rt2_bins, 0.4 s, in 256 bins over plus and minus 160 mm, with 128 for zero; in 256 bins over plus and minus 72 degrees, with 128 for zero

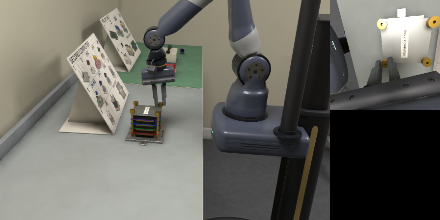R 362 56 110, -13 3 -99, 97 22 -12, 16. Base. Camera 263 1322 605, 6 -92 -38, -100 -8 4

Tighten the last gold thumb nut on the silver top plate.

0 128 127 128 116 125 37 235 128 128 128
